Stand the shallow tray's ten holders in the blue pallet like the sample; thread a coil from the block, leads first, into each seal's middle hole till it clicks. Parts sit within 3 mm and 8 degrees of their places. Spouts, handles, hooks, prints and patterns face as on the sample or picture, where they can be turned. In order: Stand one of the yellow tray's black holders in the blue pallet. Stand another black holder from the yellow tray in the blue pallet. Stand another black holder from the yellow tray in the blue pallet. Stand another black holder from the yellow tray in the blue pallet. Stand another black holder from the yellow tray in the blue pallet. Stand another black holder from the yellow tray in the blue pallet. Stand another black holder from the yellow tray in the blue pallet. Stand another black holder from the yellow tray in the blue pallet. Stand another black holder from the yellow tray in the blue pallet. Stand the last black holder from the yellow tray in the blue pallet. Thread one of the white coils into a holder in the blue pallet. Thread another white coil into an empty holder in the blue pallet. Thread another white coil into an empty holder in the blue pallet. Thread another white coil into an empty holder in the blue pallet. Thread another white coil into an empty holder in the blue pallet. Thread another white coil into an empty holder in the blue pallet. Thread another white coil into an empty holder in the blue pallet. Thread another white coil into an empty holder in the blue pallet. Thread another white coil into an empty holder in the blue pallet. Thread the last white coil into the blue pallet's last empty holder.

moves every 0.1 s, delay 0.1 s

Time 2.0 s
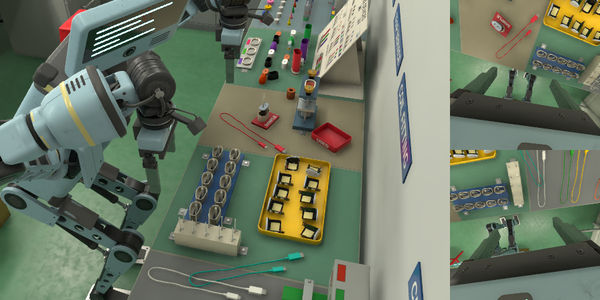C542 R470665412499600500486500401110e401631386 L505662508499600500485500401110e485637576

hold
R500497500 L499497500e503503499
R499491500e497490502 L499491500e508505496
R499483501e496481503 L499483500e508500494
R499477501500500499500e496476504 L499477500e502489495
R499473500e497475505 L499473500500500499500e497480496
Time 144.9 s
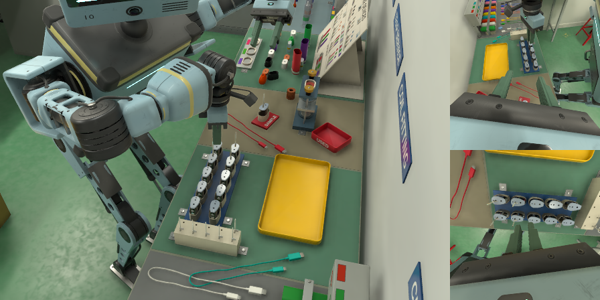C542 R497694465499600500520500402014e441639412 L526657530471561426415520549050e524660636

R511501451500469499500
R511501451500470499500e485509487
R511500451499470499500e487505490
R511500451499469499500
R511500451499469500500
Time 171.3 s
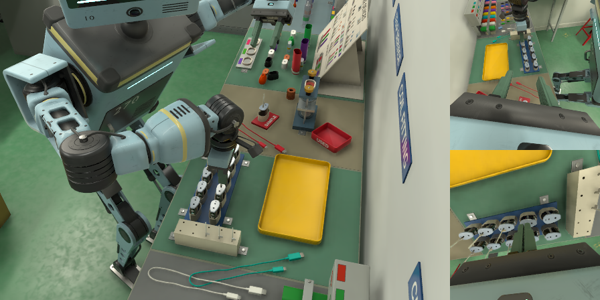C542 R500710449498600501480500402001e436651405 L526657530471561426415520549050e525660636

R500503500e501498501
R500502500
R500502500500500500513
hold
hold
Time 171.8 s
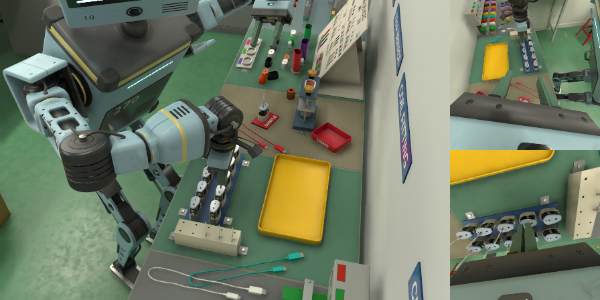C542 R500711449499600501482500402014e436650405 L526657530471561426415520550050e525660636

hold
R500497500
R500486500
R499474500500499500500
R499467498500490500500
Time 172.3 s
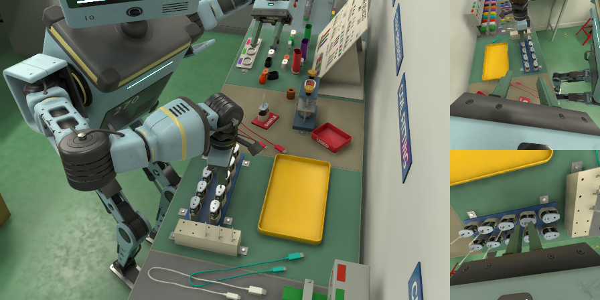C542 R499705449499600501482500402014e435648406 L526657530471561426415520549050e525660636

R498466493500481500500
R496475484500474500500e489490496
R494486475500471499500e485497492
R492495470500469499500e484504490
R492499469500469500500e483505490
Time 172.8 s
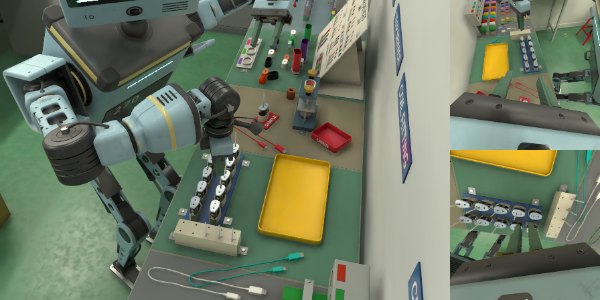C542 R497694437499600500536500407014e429645403 L526657530471561426415520550050e524660636

R493500469500469500500
R493500469499469500500
R492501469499469499500
R492502470500468499500
R493505470500469500500e487506494
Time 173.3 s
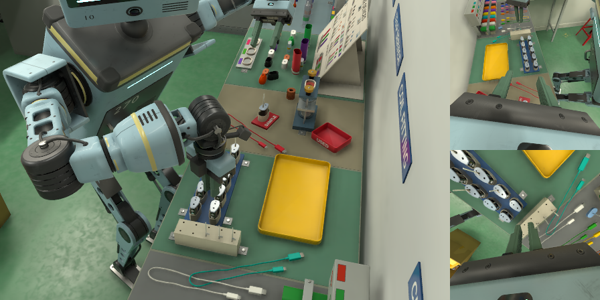C542 R493694422500600500579500438014e420649398 L526657530471561426415520549050e524660636

R494509473499470500500e489506495
R495518482499472500500e490510495
R498526492500477500500e495513497
R500528497500487500500e499513498
R500525499e498512498
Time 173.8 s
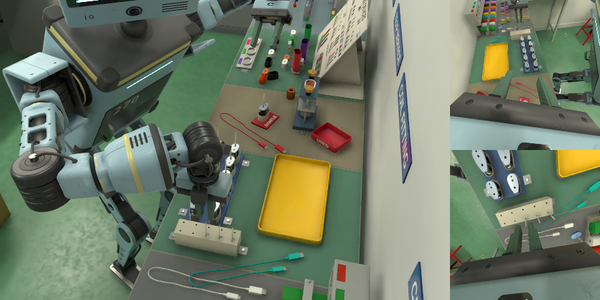C542 R491704413499600500598501478014e416655396 L526658530471561426415520549050e524660636

R500519500e499507499
R500515501e498506499
R500511501
R500509500500500500486
hold
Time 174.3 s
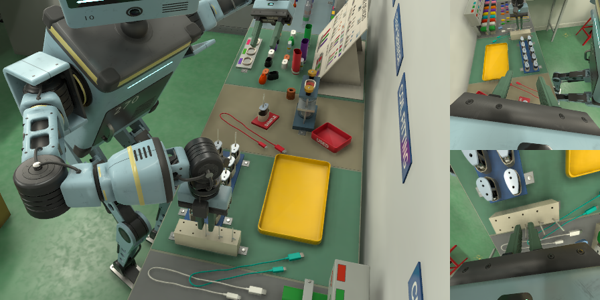C542 R491712413499600500598500479010e416658395 L526657530471561426415520550050e525660636

R500501500
hold
R500499500
R500491500
R500481500
R500469500500501500500
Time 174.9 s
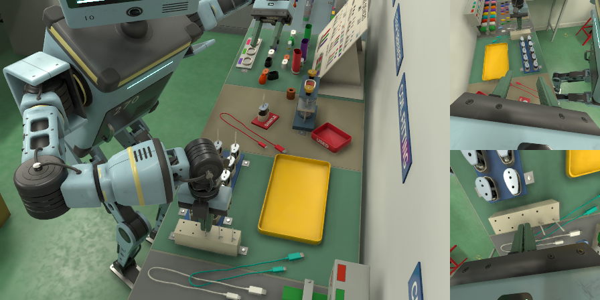C542 R491709413500600499598500478001e416657395 L526657530471561426415520549050e525660636

R500463502500505500500
R499468508500515500500
R499479515500524500500e502485503
R498490521500529501500
R498497524500531501500
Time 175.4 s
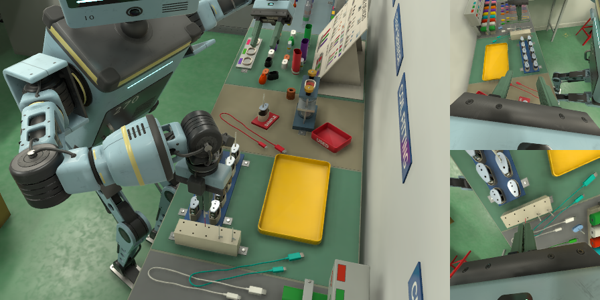C542 R491695418500600499588500453001e417649397 L526657530471561426415520550050e524660636

R498500525501531501500
R498499526501531500500
R498500526500531500500e507493504
R498500525500531501500e508491505
R498500526501531501500e506492504
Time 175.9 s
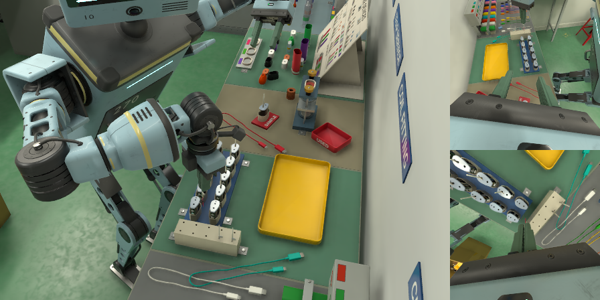C542 R489694433499600500542500409001e420646399 L526657530471561426415520550050e524660636

R498500526500531500500
R498500526500531500500
R498500525500529501500
R498501522500525501500
R498503520501519500500
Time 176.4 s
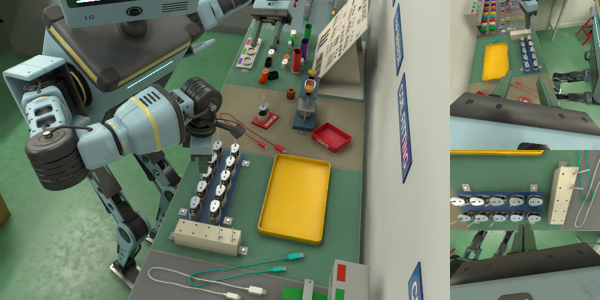C542 R488694446498600500492499400001e426643402 L526657530471561426415520549050e525660636

R498505514501511500500
R499507509
R500506505
R500504502
R500502500
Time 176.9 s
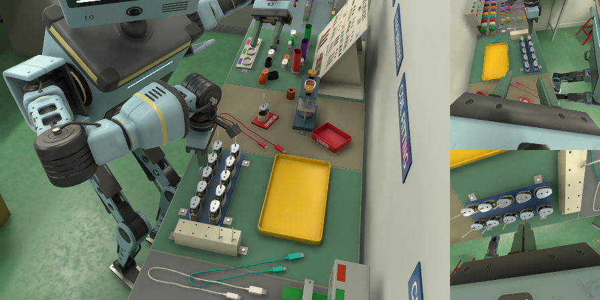C542 R487697452498600501479500402001e428644402 L526657530471561426415520550050e525660636

hold
hold
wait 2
R501503500500499500500
R501506500
R501506500500499500500e501499501
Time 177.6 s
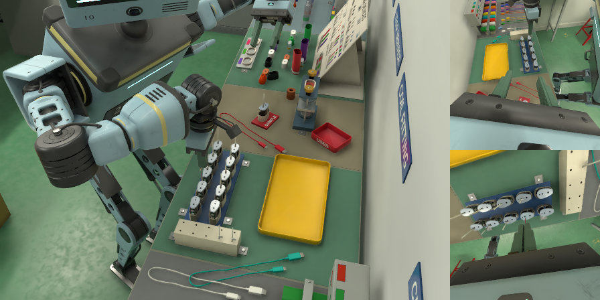C542 R488698452498600501480500402001e428644402 L526657530471561426415520549050e525660636

R500506500
R500509500
R500513500
R500515500
R499515499
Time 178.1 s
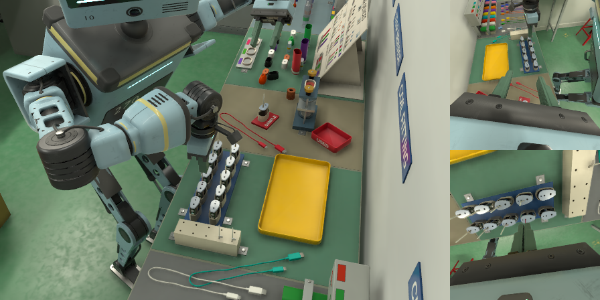C542 R488704452498600501480500402001e428647402 L526657530471561426415520549050e525660636

R499512499
R500510499
R501507499
R500505499
R500503501
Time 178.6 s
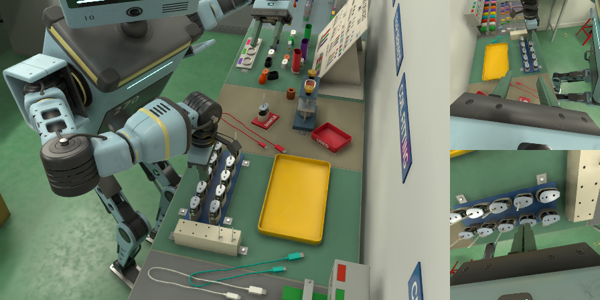C542 R488709451498600501480500402001e428649401 L526657530471561426415520549050e525660636

hold
R500500501
hold
hold
R500500500500506500500
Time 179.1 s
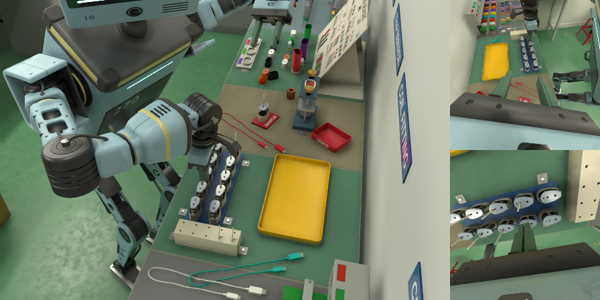C542 R487710452498600501480500402001e429650402 L526657530471561426415520550050e525660636

R500500500500510500500
R500500499500507500500
hold
R500500500
hold
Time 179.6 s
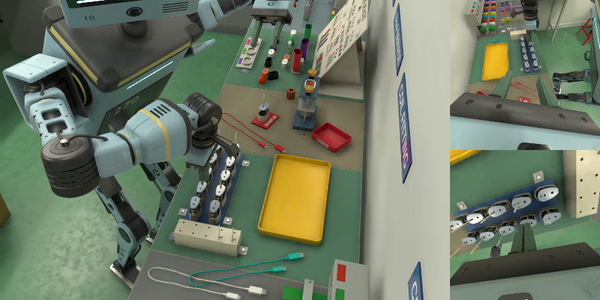C542 R487710452499600501471500404001e428649401 L526657530471561426415520549050e525660636

hold
hold
hold
R500502500
R500505501
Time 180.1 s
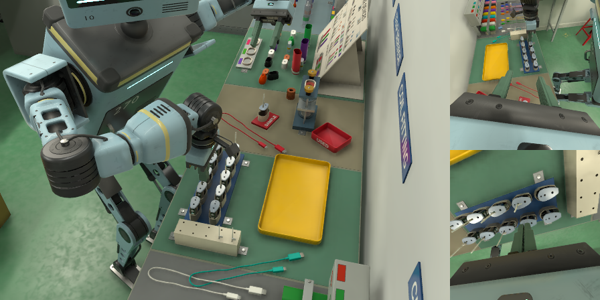C542 R487710452499600501471500404001e428650401 L526657530471561426415520549050e525660636

R500506501
R500507500
R500502500
R500497500
R500496500
hold
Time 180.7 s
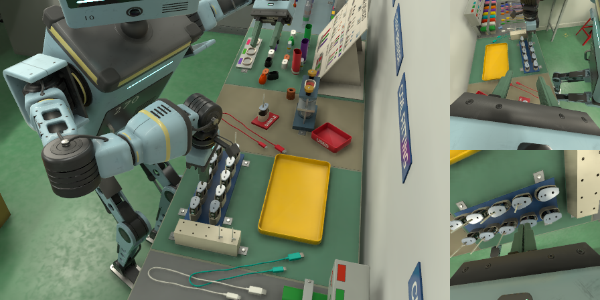C542 R488710452498600501471500404001e429650402 L526658530471561426415520549050e525660636

hold
hold
hold
R499500500500496500500e500496501
R498502500500492500500
R499503500500494500500
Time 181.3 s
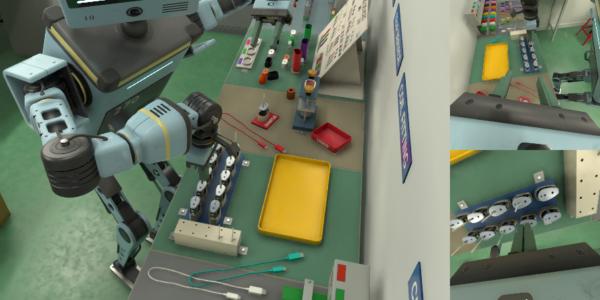C542 R487710452498600501477500403001e428649402 L526657530471561426415520550050e525660636

R500504500
hold
R500502500499500500513
hold
R500501500500500500500
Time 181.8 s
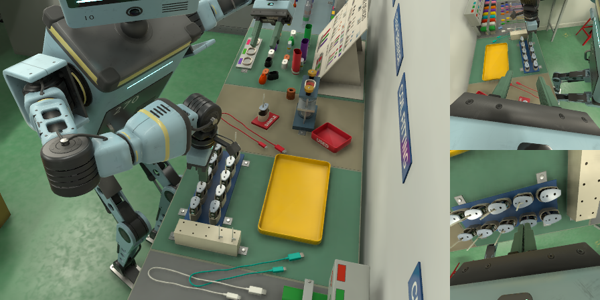C542 R487711452498600500478500402014e429649402 L526657530471561426415520550050e525660636

R500500500
R500498500
R500486500
R500473500500498500500
R501466497500490500500
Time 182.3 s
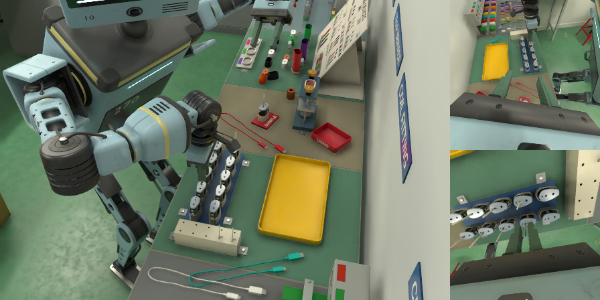C542 R487705452498600500479500402014e428647402 L526657530471561426415520549050e525660636

R502465492500481500500
R505475481500474499500e492493498
R508487471500470499500e491499496
R509495467500469500500e492505495
R509499466500468500500e494509495
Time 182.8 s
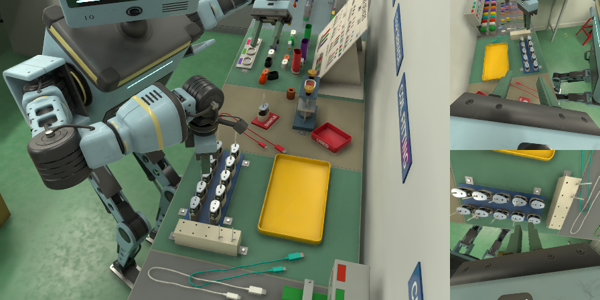C542 R491693438499600500533500406014e424644401 L526657530471561426415520549050e525660636

R510501466500468499500e495508496
R510501466500468499500e496506497
R509500466499468500500e497504498
R509500467499468499500
R509504468499468499500
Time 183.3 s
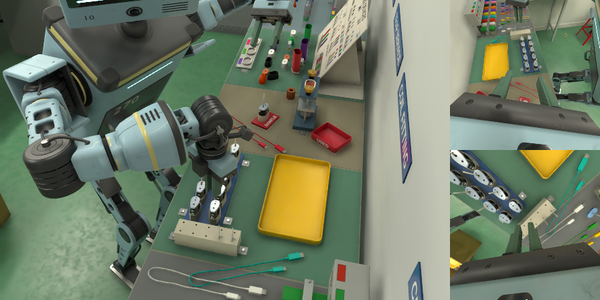C542 R496694421499600500577500437014e422648399 L526657530471561426415520549050e525660636

R509508469499469500500
R507517478499472500500
R504526489500476499500
R501528495500486499500e497511497
R500526499
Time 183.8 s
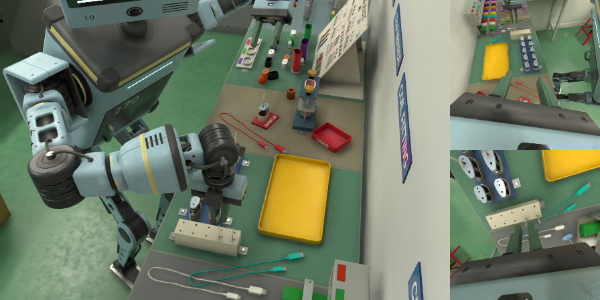C542 R499704411500600500598500478014e422654398 L526658530471561426415520549050e525661636

R500520500
R500515500499500500500
R500512500
R500508500500500500486
R500504500
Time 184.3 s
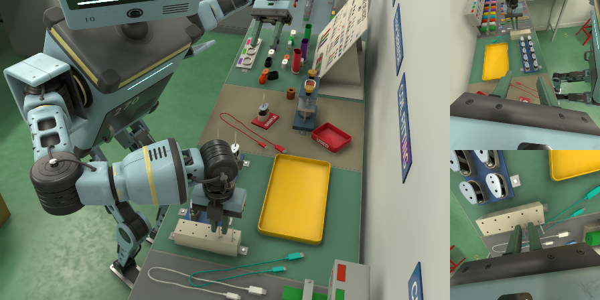C542 R499712411500600499598500479005e422658398 L526657530471561426415520549050e525661636

hold
R500501500
R500500500
R500493500
R500483500
R500470501500502500500
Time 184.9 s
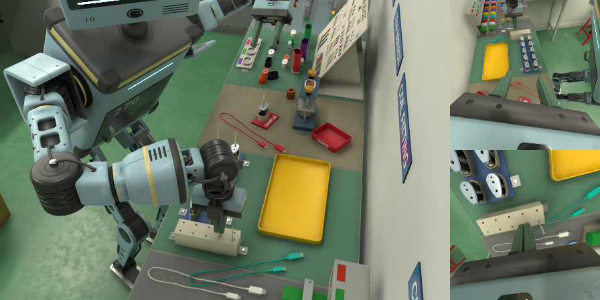C542 R499709411500600499598500478001e422657398 L526657530471561426415520550050e525661636

R500463502500506500500e501481503
R500469504500516500500e500483503
R500481506500526500500e503487503
R499491510501530501500
R500492514501530500500
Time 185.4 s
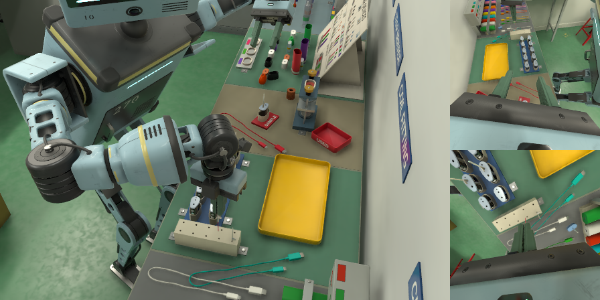C542 R499695414499600499584500446001e423649399 L526657530471561426415520550050e524660636

R499497516500529500500
R499499516500530501500
R499500516501531501500e502495502
R499500516501530500500
R499500516500530500500
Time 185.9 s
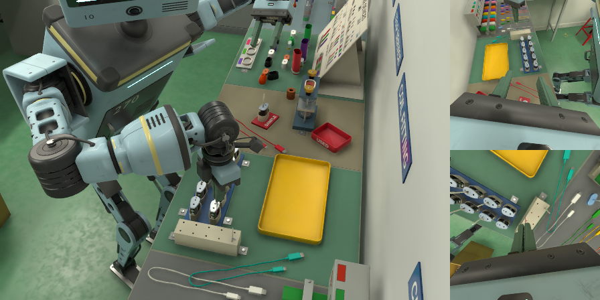C542 R498694423499600500541500409001e424647400 L526657530471561426415520550050e524660636

R499500516500530501500
R500500516500530501500
R500501516500529501500e503494503
R499502515500525500500
R499503513500519500500
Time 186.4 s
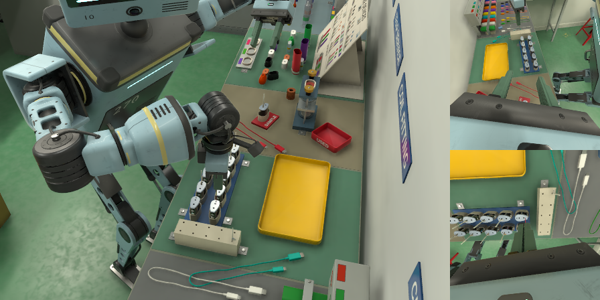C542 R497695432499600500488500401001e427645401 L526657530471561426415520549050e524660636

R499505510501510500500
R500506507501504500500
R500505504500501500500
R500504502
hold
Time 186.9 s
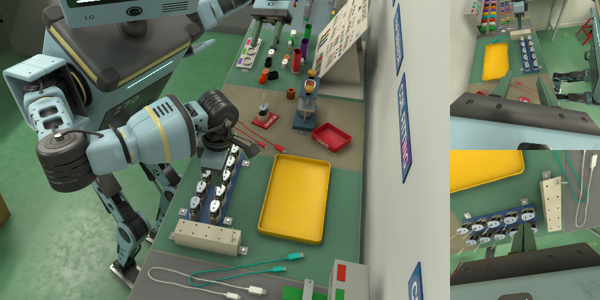C542 R497698435499600500478500402001e428646402 L526657530471561426415520549050e524660636

R500501500
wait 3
R499501499500499500500
R498503499
R498503500500499500500
R499503500
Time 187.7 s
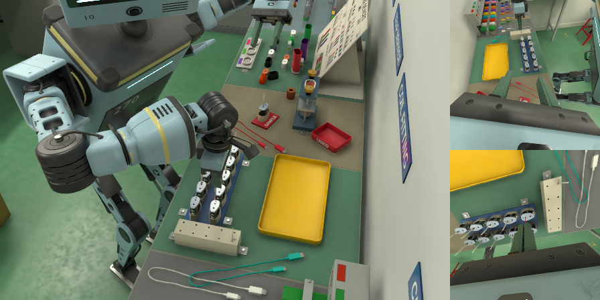C542 R497699435499600500480500402001e427647401 L526657530471561426415520550050e524660636

R500504500
R500506500
R500509500
R500512500
R500514500
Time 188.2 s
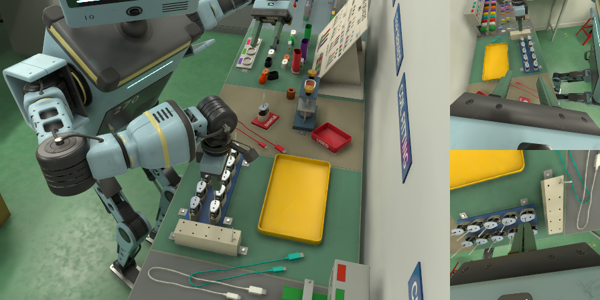C542 R497703435499600500480500402001e427649401 L526657530471561426415520549050e524660636

R499515499
R500513499
R500510499
R500507499
R500505499e500499499
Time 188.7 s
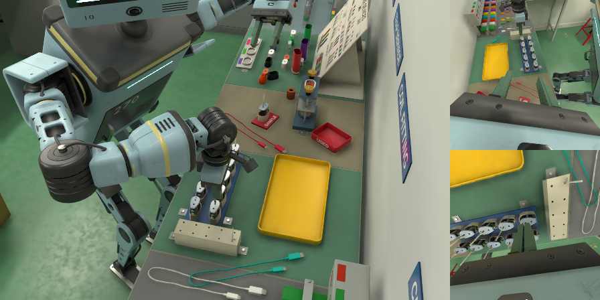C542 R496709435499600501480500402001e427653400 L526657530471561426415520549050e524660636

R500502500
R500501501
hold
hold
hold
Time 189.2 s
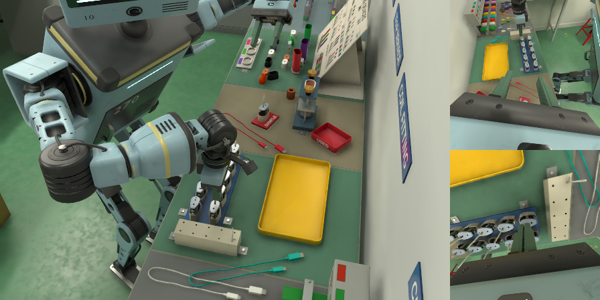C542 R496710435499600501480500402001e427652400 L526657530471561426415520549050e525660636

R500503500
R500505501
R500507500
R500507500
R500502500
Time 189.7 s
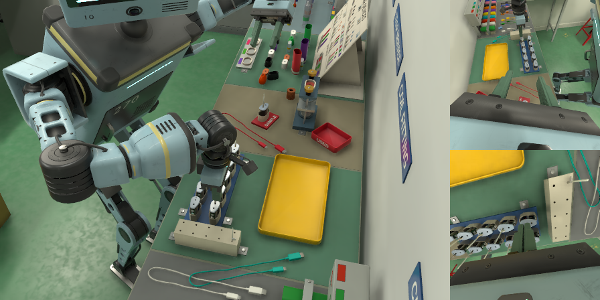C542 R496710435499600500480500402001e427652400 L526657530471561426415520549050e524660636

R500497500
R500496500
R500497500
hold
hold
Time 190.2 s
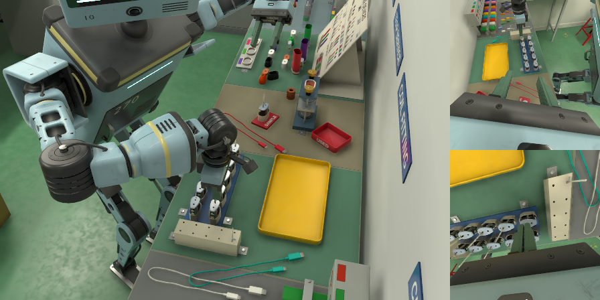C542 R496709435499600501480500402001e427652400 L526657530471561426415520549050e524660636

hold
R500503500
R500505500
R500504500
R500502500500500500513
hold
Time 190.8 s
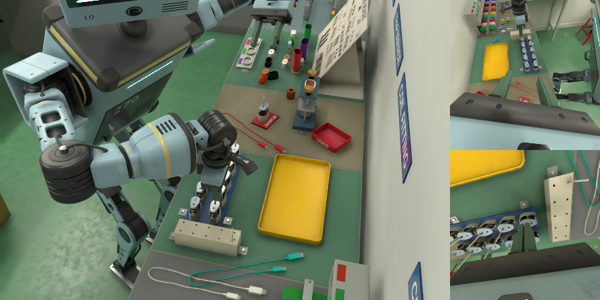C542 R496710435499600501480500402009e427653400 L526657530471561426415520549050e524660636

hold
hold
R500498500
R500486500
R500474500500498500500
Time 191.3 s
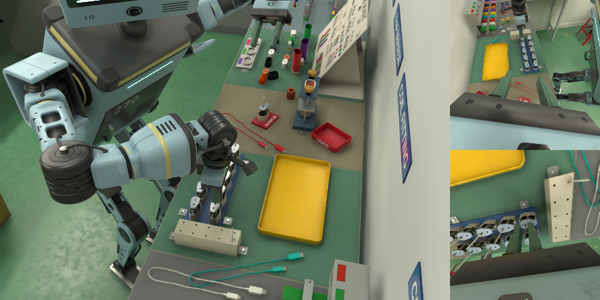C542 R496708435499600501480500402014e427652400 L526657530471561426415520550050e524660636

R500468499500490500500e500484503
R501468496500481500500e500485503
R504476490500474500500e500491502
R507485483500470499500e501497501
R508493478500469499500e500500500
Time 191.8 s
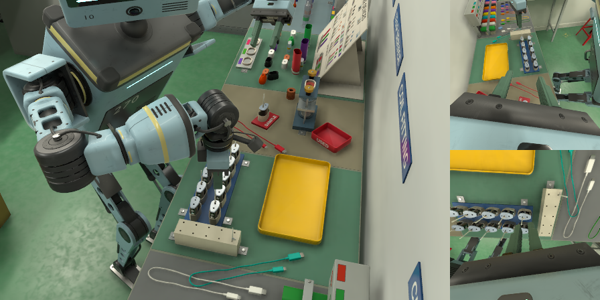C542 R498694431499600500518500402014e427646401 L526657530471561426415520549050e524660636

R509497476500469500500
R509500476499469500500
R509500476499469499500
R509501476500469499500
R509503477500469499500e503502501
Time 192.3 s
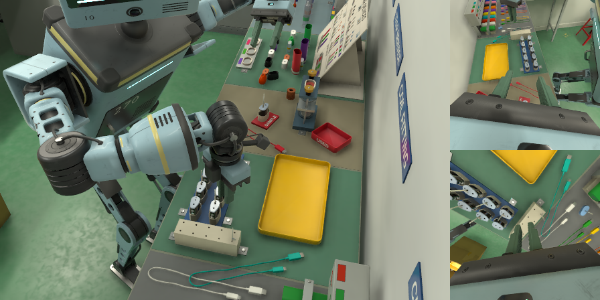C542 R503693418499600500570501428014e428649402 L526657530471561426415520549050e525660636

R509508478499469500500
R508512481499469500500
R504519489499472500500
R502524495499476499500
R500526499500486499500
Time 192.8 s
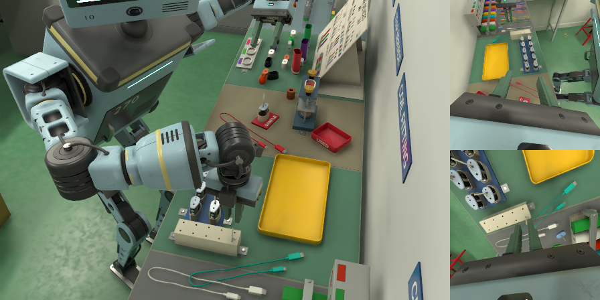C542 R507702410499600499597500475014e430654402 L526657530471561426415520550050e525660636

R500524500
R500519500
R500515500e501502500
R500510500e501500500
R500508500500500500486
